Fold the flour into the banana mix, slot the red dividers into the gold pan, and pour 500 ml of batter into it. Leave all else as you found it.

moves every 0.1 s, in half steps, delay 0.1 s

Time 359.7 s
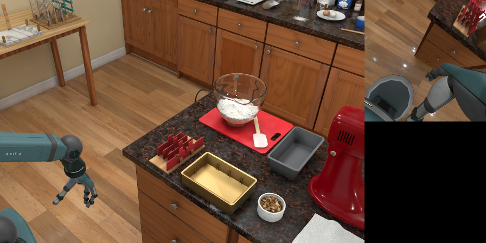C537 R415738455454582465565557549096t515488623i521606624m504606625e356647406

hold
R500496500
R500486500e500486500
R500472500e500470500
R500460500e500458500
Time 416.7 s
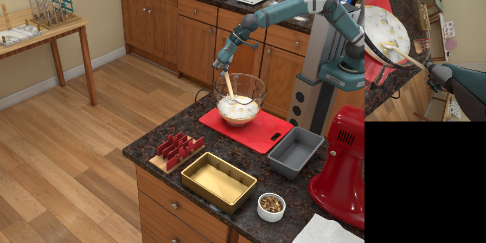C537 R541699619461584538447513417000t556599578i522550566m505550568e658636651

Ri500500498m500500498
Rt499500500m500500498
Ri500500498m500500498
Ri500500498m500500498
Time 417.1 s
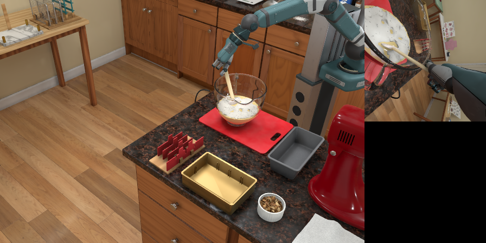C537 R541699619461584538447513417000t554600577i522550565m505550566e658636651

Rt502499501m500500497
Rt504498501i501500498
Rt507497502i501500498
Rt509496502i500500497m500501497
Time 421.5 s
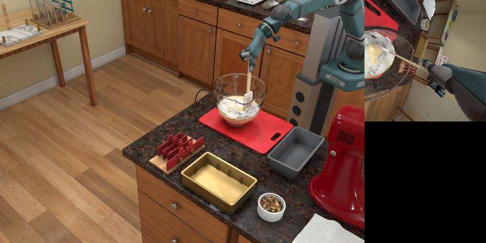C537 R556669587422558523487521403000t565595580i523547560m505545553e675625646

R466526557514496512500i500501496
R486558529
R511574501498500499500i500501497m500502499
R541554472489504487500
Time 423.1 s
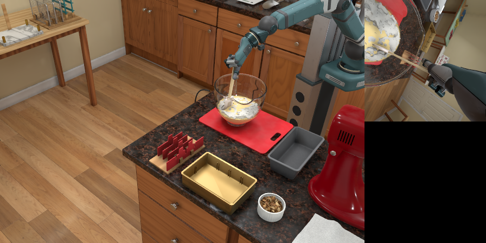C537 R544679586417550523487523404000t566595579i523546558m505545554e666632643

R536440477492504489500
R508430514501500498500
R486446545509498508500
R473474568515496513500i501502496m500503499
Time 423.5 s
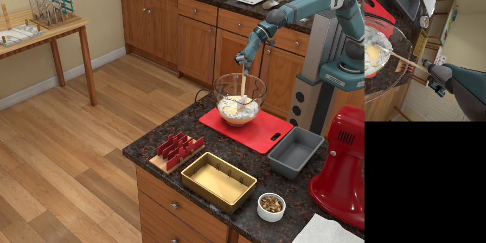C537 R551671582421557522487520403000t566595579i522546559m505545553e670629643

R471504571517496514500
R482548549511498509500
R500580516503500502500i500501497m500502498
R529576484493502492500
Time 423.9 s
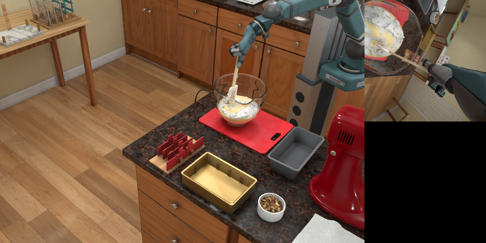C537 R546671595416548526487528405000t566595579i523546559m505545554e671627647

R554544461486506483500i500501499m500501500
R561490456484506480500m500501499
R551450462486506483500
R515428481495502493500m500501499
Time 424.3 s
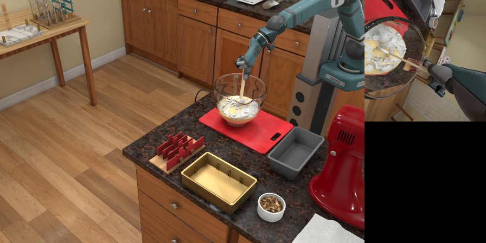C537 R555681589421557524487522403000t566595580i523546559m505545554e674625646

R477430501504498505500
R439454519512494516500
R423486528513494521500i500502496m500503499
R440532521511496518500
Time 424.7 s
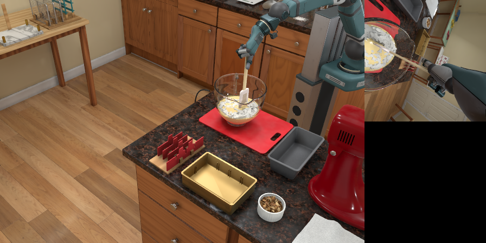C537 R551667589420555524487524404000t566595580i523546559m505544553e673626646

R472568509
R511576488497500498500
R539560471490504490500
R558518459486504483500i500501497
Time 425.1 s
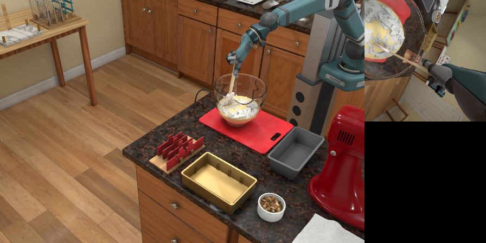C537 R545680590417550524487525404000t566595579i523546559m505545553e669629644

R562476455486506481500
R540434470i500501499m500501500
R510416494m500501499
R487434515504498505500
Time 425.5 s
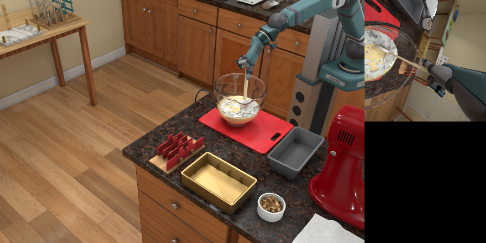C537 R555675583422559522487519403000t566595579i522546559m505545554e673627644

R475464525507498508500
R480486519506498506500i501502496m500503498
R492496509
hold
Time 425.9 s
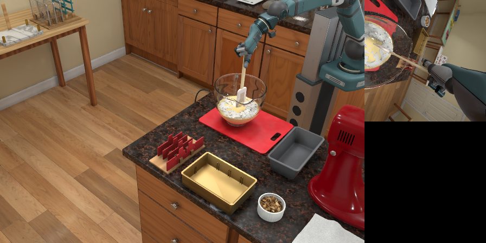C537 R551666587420555523487522403000t566595579i523546559m505545553e672627645

Ri500501497
Rm500502499
hold
hold
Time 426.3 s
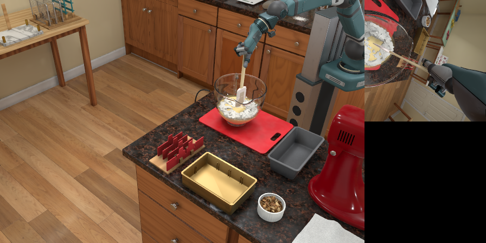C537 R551666587420555524487523403000t566595579i523546558m505545553e672627645

R512502507499500497500
R534510517498502495500
R540534523499502493500
R530564519501502494500i500501499m500501500
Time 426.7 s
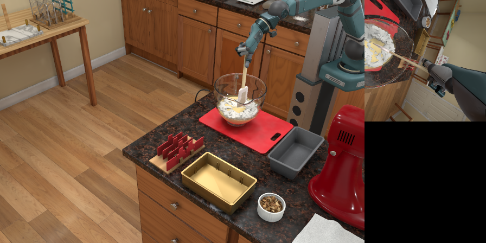C537 R554667589421557524487523403000t566595579i523546558m505545553e675625646

R503576520504500500500m500501499
R475564525508498507500m500501500
R458522534511496513500i500501496m500502499
R447474541514494517500i500501499m500501500
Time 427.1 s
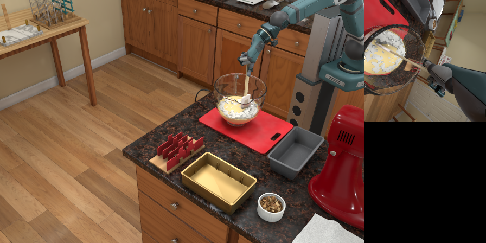C537 R554681594420555526487526404000t566595579i523546559m505545554e674625648

R457438528511496513500
R479424504503498506500i500501499
R501438466494500499500i500501496m500502498
R513470427484502491500i500501499m500501500
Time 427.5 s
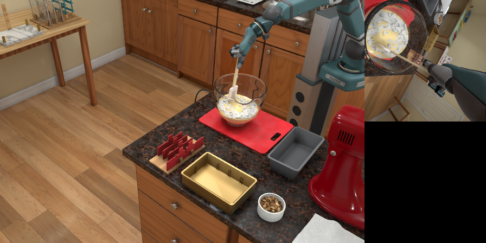C537 R547670598416547527487530406000t566595579i523546560m505545554e673625649

R515512417482504487500
R511546428485504489500i500501499m500501499
R501564462i500501499m500501500
R489570491500498504500i501501496m500502498
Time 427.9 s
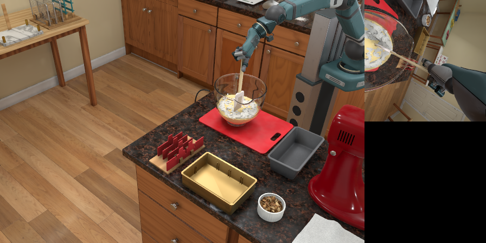C537 R550671584420556523487521403000t566595579i522546560m505545554e670629643

R468546521508496511500
R445502540514496519500
R451456539514496517500
R473424524509498509500
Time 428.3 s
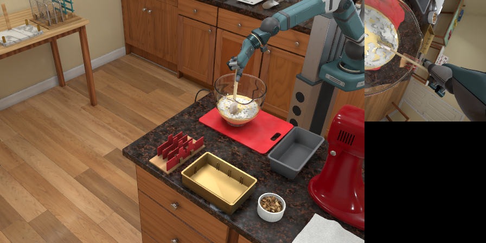C537 R543679586416549523488524404000t566595579i523546559m505545553e666632643

R515428506500500500500
R555460492491504488500
R573500484487506481500i500501499m500501500
R569532484490506481500
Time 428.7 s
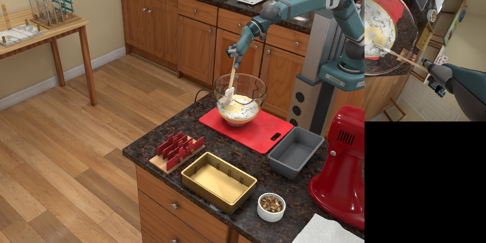C537 R545667588416549523488525404000t566595579i523546558m505545553e669629644

R543562490493504487500m500501499
R512580500498502495500
R478568520506498506500m500501499
R448534540514494515500i500501496m500503499
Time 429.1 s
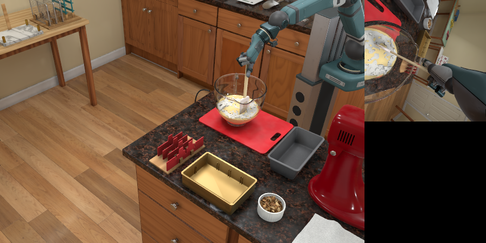C537 R554678586422558523487521403000t566595579i523546559m505544553e673626645

R440484546517494519500i500501499m500501500
R446442543515496518500
R473422524i500501498m500501499
R503424502499500502500i500501499m500501500
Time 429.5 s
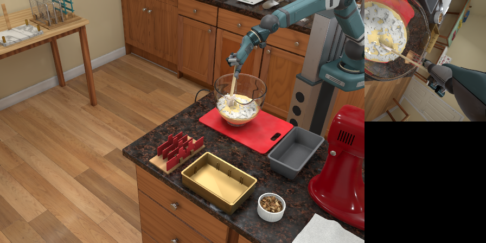C537 R543675595414545526487530405000t566595579i523546559m505544554e669629646

R535448474491504491500i500501496m500502498
R563482453483506481500
R563524453484506480500i500501499m500501500
R545554465490504485500i500501499m500501499
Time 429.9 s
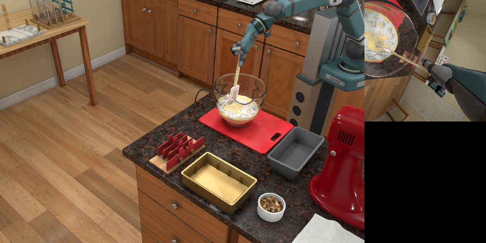C537 R551667589419554524487523404000t566595579i523546558m505544553e673626646

R525564496i500501498
R515552527504502497500i500501498
R496526548510498506500i501502496m500503499
R463504557516496516500i500501498m500502499
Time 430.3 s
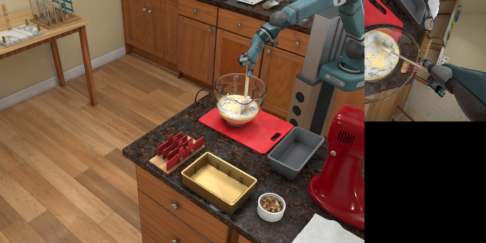C537 R556678589422558524487522403000t566595579i523546559m505544553e675625646

R437494527513494519500
R428494480504496514500i500502497m500503499
R460500445494498503500
R509506431486502492500
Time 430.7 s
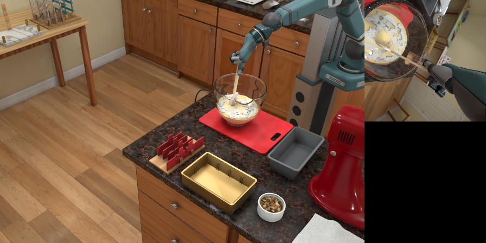C537 R544678592416548525487527405000t566595579i523546558m505545553e668630644

R550502452486504485500
R568494490491506483500
R555468508495504488500i500501499m500501499
R525436509i500501498
